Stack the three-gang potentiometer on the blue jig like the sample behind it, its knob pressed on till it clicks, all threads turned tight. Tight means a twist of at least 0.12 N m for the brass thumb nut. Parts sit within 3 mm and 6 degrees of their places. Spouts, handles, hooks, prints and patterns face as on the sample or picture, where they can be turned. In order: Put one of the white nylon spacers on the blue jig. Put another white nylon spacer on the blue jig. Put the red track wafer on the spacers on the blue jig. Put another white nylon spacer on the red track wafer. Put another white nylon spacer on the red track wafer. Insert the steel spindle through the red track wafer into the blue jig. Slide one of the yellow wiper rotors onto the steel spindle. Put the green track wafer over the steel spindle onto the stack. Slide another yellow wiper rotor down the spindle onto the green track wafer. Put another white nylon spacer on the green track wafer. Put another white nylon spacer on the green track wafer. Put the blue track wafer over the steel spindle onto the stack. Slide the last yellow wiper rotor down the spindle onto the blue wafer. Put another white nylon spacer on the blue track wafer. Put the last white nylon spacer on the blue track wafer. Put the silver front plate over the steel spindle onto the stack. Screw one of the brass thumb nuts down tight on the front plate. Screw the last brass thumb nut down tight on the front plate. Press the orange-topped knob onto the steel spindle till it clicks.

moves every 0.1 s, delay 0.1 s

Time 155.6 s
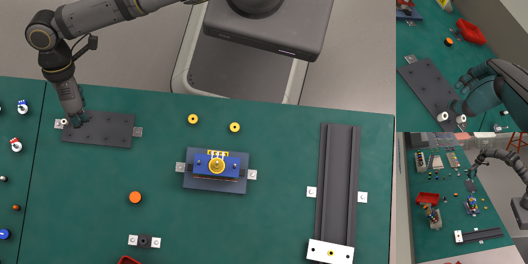C578 R433820332508599494511494401020t513523604i518556606m503556605e495754376

hold
R496505502500501501500
R499501500
hold
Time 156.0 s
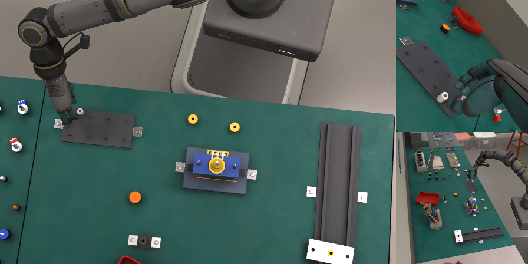C578 R429824334508599493507493401020t513523604i518556606m503556605e493756376

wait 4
R501499499
hold
hold
hold
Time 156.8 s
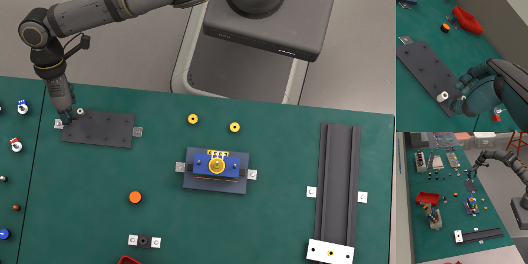C578 R429823333507600494508493401020t513523604i518556606m503556605e494756376

R500500500
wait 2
R504504500
R507507501
R508511501
R507513501
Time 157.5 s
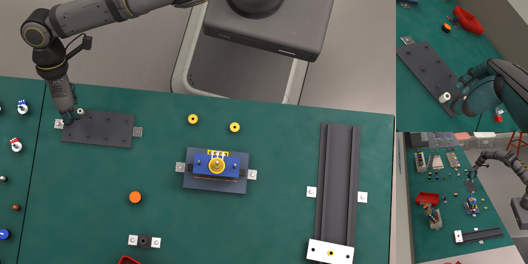C578 R430825334507600494508493401020t513523604i518556606m503556605e494755376

R504514500
R502513500
R501510500
R500507500
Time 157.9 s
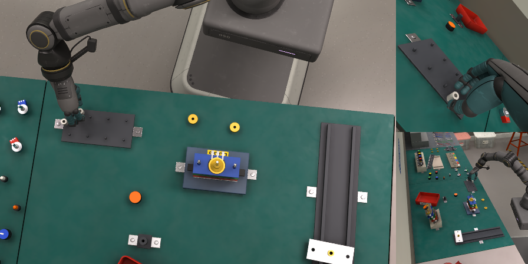C578 R431829334507600494508493401020t513523604i518556606m503556605e494755375

R500504500
hold
hold
hold
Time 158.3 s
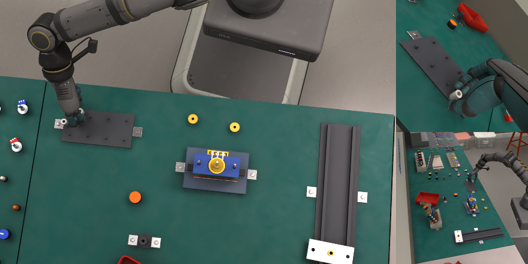C578 R431830334507600494508493401020t513523604i518556606m503556605e494756375

Rt500503500i500496500m500498500
Rt500505500i500494500m500496500
Ri500494500m500496500
Rt500504500m500495500
Rt500501500i500498499m500499500
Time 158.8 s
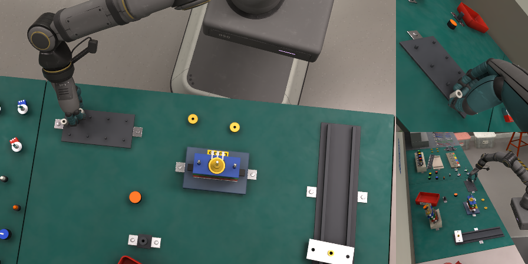C578 R431830334507600494508493401011t513527604i518550606m504552605e494756375

Rt500506498i499495498m500499499
Rt501507498i499494498m500499499
Rt500504499i500496499m500499500
R500499500
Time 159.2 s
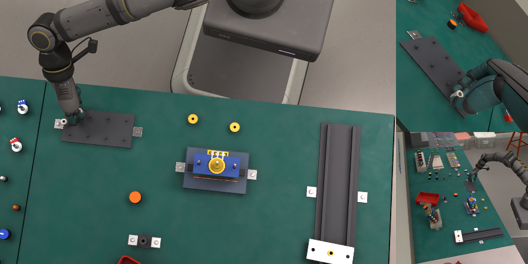C578 R431830334507600494508493401007t512530604i518548605m504550604e494756375

R500491500
R502481499t501504499e507494500
R512466495
R526456489i499496499
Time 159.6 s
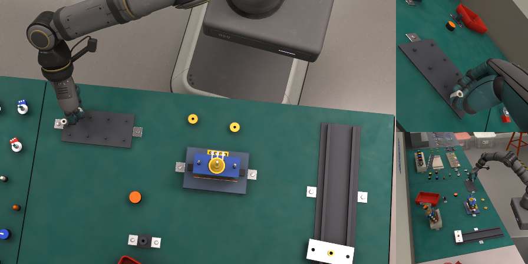C578 R431827334507600494507493401007t512529604i518548605m504550605e494755375

R543452483
R555455478t502505499m500499500
R563462475500500500500t502506498i500495498m500499499
R567468473t502507498i500494498m500498499
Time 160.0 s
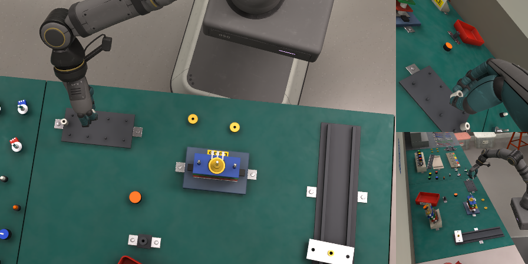C578 R443814329507600494507493401007t512530604i518548605m504550605e504747378

R570472472t502508498
R572475472500500500500t502509498i499493498
R573477472t502509497
R573479472m500498499
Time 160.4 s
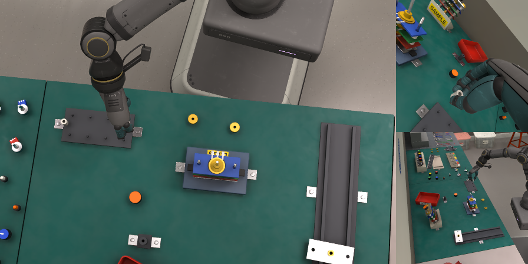C578 R467805319506600494507493400005t512531604i518548605m503550604e521736389

R573481471t502506498i499494498m500498500
R573482471500500500500t501505499m500499500
R573484470t501504499i500495498
R573485471t501504499
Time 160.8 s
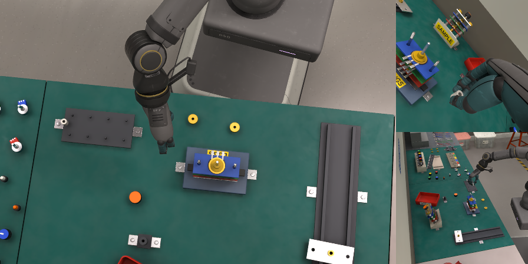C578 R488799310506600494507493400006t512530604i517548605m503549605e526733399

R569488472t501503499i500496499
R564491475i500497499m500501500
R555495478t501502499
R544497482i500498499
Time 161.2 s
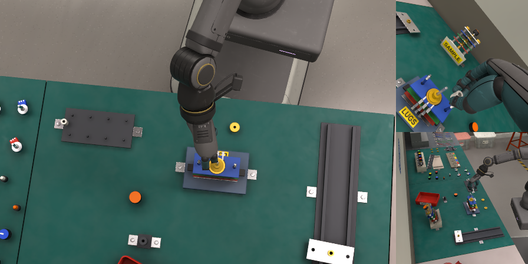C578 R508796302506600494507494400007t512529604i518547605m503550605e528732402

R529499488t502503499i499497499m500499500
Rt502506499i499496499
Rt502509498i499494498m500498499
Rm500498499
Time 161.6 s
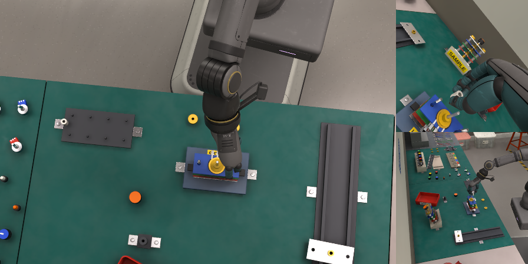C578 R515796299506600494507493400006t513530604i518548605m503550605e529732401

Rt501507498
Rt501503499i500496499m500499500
Rt501502499
hold
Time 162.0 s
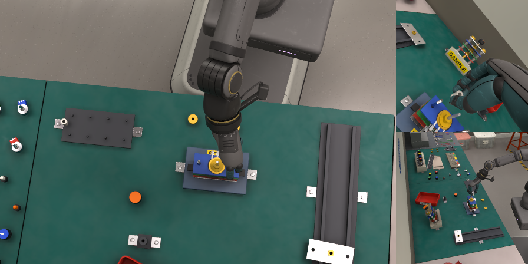C578 R515796299506600494507493400006t513530604i518548606m503549605e529732401

R499500500i500497499m501500500
R498500500t501502499m500501500
hold
Rt501504499m500499500
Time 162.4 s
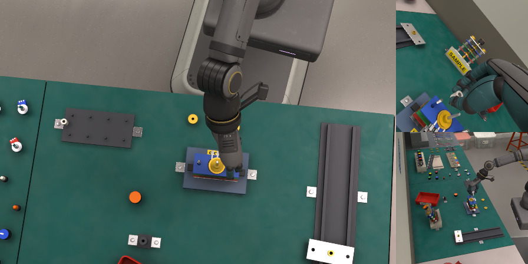C578 R515796299506600494507493400007t513529604i518547605m503550605e529732401

hold
Rt501505499i499497499
hold
hold
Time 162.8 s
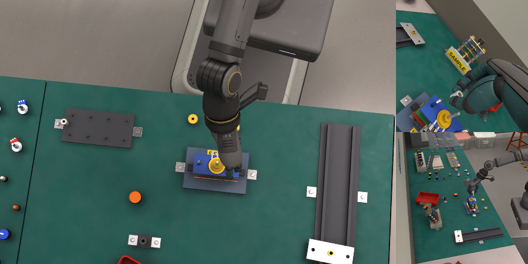C578 R515796299506600494507493400006t513529604i518547605m504549605e529732401

R503505500499500500500t500504500
R506510500
R507514500498500500500
R505515500
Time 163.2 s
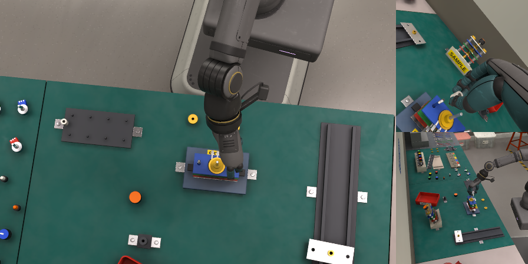C578 R516798299506600493507492401007t512529605i518547606m504549605e529732401

R502513500t501503499i500497499
R501511500t501502499i500498499m500500499
R500510500
R500509500t501502499m500501500
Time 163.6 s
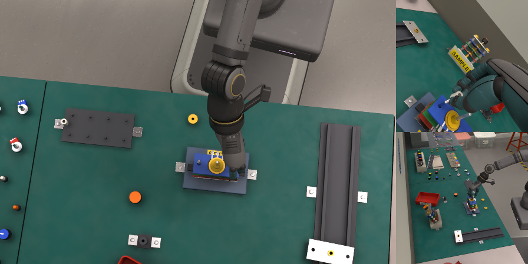C578 R517802299506599492507491401007t513529605i518547605m504550604e529732400

R499510500i500499500
R499512500t501503499
R499516500t501505499i500497499m500499500
R499520500t501504499i500496499
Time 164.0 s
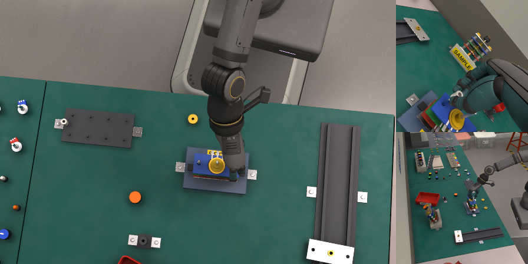C578 R517805299506599492507491401007t513529604i518548606m504550605e530733399

R499521499
R499519500t500503499
R499514500t500502500
Ri499498499
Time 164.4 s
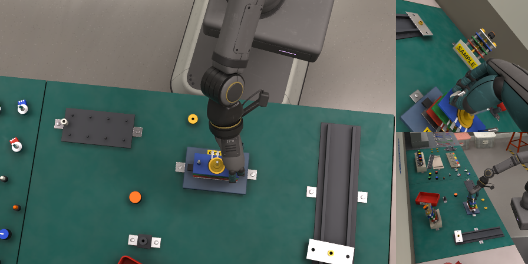C578 R517811299506599492507491401006t513529604i518547606m504550605e530733397

Rt500501500
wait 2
R499500499i500499500m500501500
R499499499t500501500m500501500
Rt500499500i500501500
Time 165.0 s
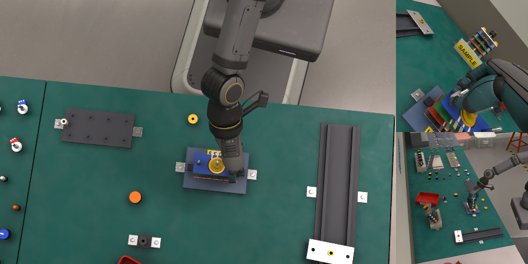C578 R517812299506599492507491401007t512529605i518548606m504550605e530733396

R500497500t500498500i500501500m500501500
R500487500t500498500i500502500m500502500
R497475501t500497500i500503500m500503500
R486463504500501500500t500495500i500507500m500505500
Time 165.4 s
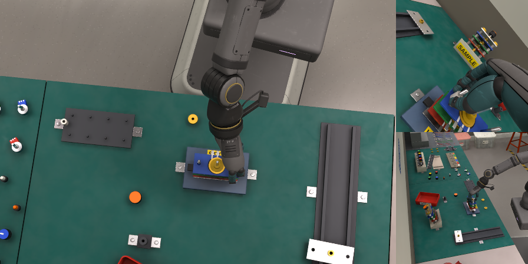C578 R517810299506599492507491401011t512527605i518549606m503552605e530733398

R471458508500502500500m500503500
R453464513501503500500
R439474517501503500500
R431484519501503500500
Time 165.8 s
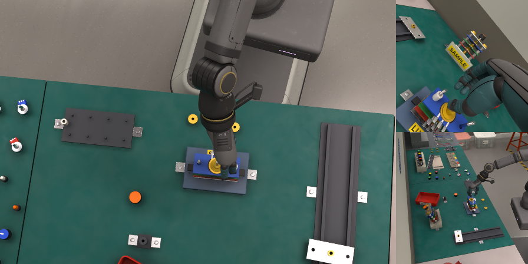C578 R509799302506599492505492400020t512523605i518556606m503555605e528732402

R427491520500503499500
R426495521500503499500
R425499521500503500500
R425502521500503500500e489507470
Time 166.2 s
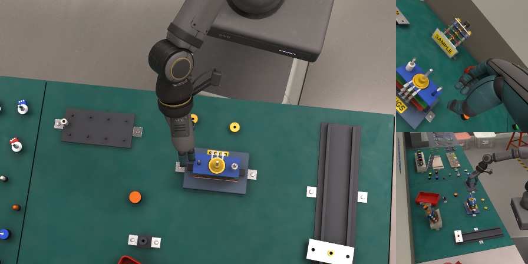C578 R488796308507599492502492400020t512523605i518556606m503555605e526733398

R425505521500503500500
R426507521501503500500
R426509521500504500500
R427512521
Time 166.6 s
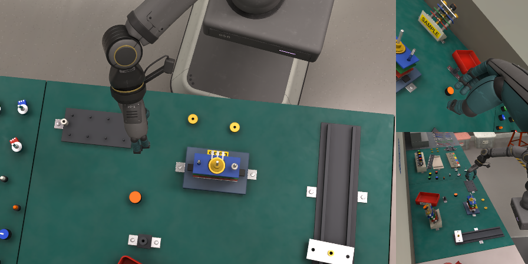C578 R466797314507599492499492400020t512523605i518556606m503555605e521736387

R427516521500504500500
R428520520
R429525520501503500500
R433531519500503500500
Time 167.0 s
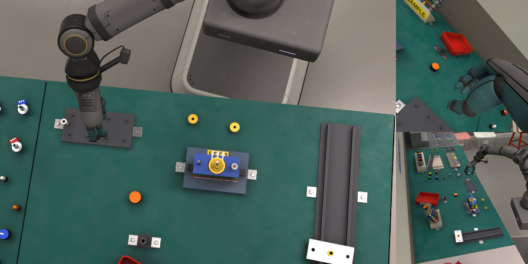C578 R444802321507599492495492400020t512523605i518556606m503555605e508744378

R437537518500504500500
R448541515
R460543512500503500500e467533492
R473541508
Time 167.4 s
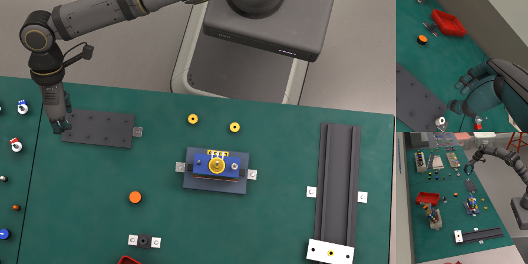C578 R426812326507599492492493401020t512523605i518556606m503555605e495755375

R482536505500502501500
R490525503
hold
R498506501
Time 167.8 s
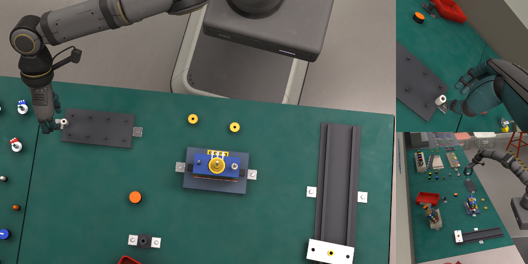C578 R420822328506599492491493401020t512523605i518556606m503555605e491760374

hold
hold
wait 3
R501499500
R502499500
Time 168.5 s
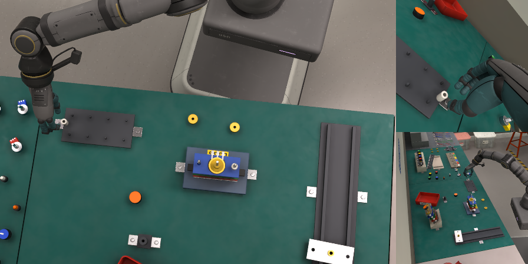C578 R420824328506600492490493401020t512523605i518556606m503555605e490760374

hold
hold
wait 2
R503503499
R507507499
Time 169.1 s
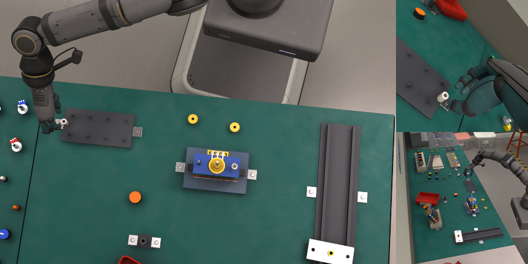C578 R420824328506600492490493401020t512523605i518556606m503555605e491760374

R508511499
R508513499
R505513499
R502513499
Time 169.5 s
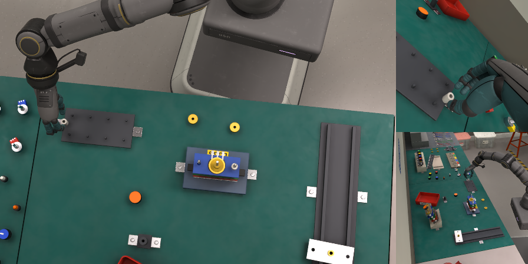C578 R422826328506600492490493401020t512523605i518556606m503555605e492759374

R501510500
R500508500
hold
hold
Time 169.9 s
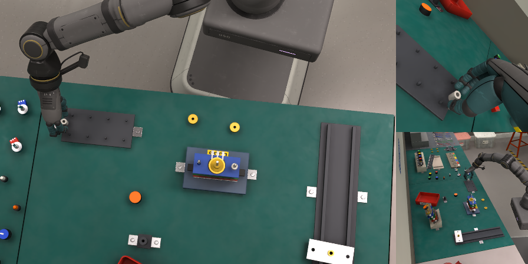C578 R423830328506600492490493401020t512523605i518556606m503555605e492760373

hold
hold
Rt500505500i500495500m500498501
Rt500507500i500493500m500496501
Rm500495500
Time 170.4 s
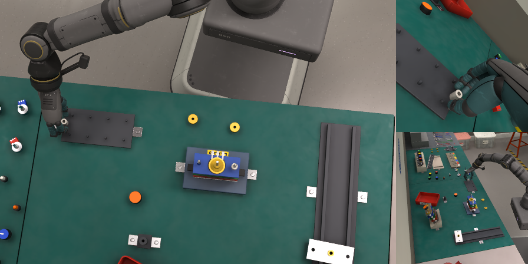C578 R422830328506600492490493401017t512524605i518554606m503555606e491760373

Rt501503499i500497499m500498499
R500498500t501507498i500494498m500497499
R500491500t501508498
R502482499t500505499i500496499
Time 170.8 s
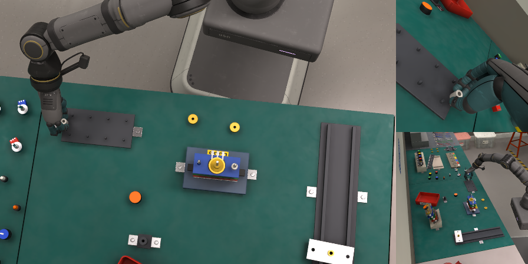C578 R422830328506600492490493401009t513529604i518550605m503551605e491760373

R514469495
R529461490t501503499
R546458485
R558460481t501503499e550461508
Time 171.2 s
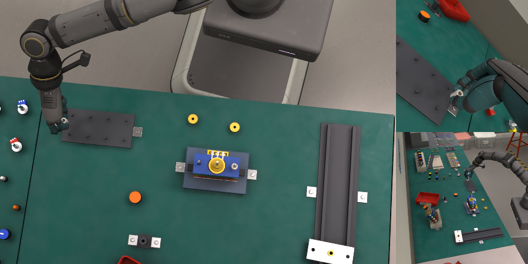C578 R425823327506600492490493401006t512530604i518549605m503550605e495756374

R565464478
R569468477500500500500
R570471476
R571472476t501504499
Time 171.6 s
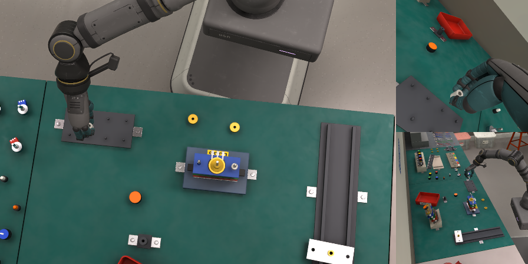C578 R443812320505600492490493401007t512530604i518549605m503549605e510744377

R571474476
R572475476500500500500
R572476476
R572478475
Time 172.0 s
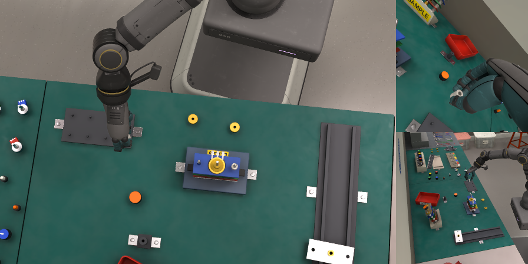C578 R467803312505600492490493401007t512530604i518549605m503549605e524735390

R570480476500500500500
R565483477
R556488481
R545492484t501503499
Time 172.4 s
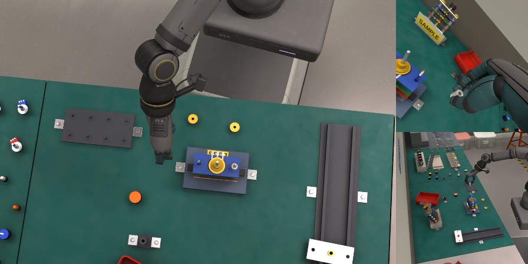C578 R487797305505600492490493401007t512530604i518549605m503549605e528733398

R529496490
hold
R506500498t501504499
Rt501505499i499496499
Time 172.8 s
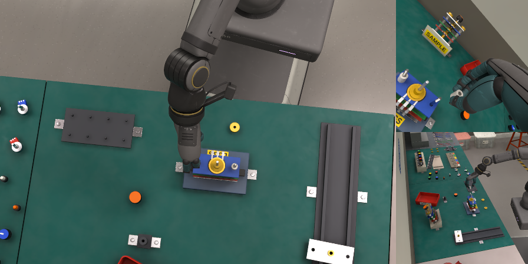C578 R496796302505600492490493401007t513530604i518549605m503549605e528732399

hold
hold
Rt501504499
Rt501503499i500497499
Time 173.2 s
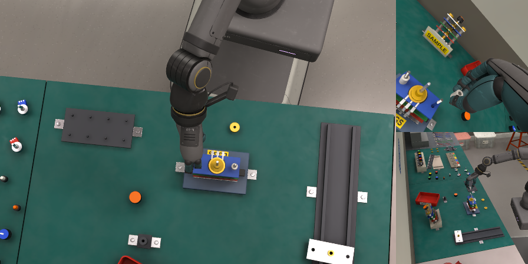C578 R497796302505600492490493401006t513530604i517549606m503549605e528732400

Rt500502500
R498500499t500501500i500498499
hold
Rm500501500
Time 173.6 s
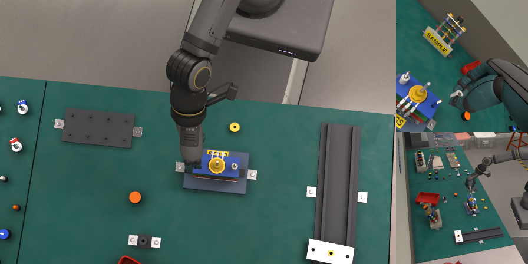C578 R497796302505600492490493401007t512529605i518549605m503549605e528732399

R499500500
hold
hold
R503505499504500500500
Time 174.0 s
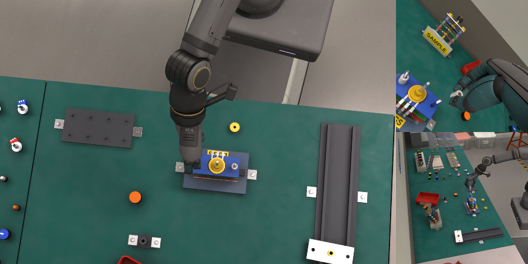C578 R497796302505600492490493401008t512529605i518549605m503550605e528732399

R506510498506500501500
R506514498507500501500
R504515499
R502513499
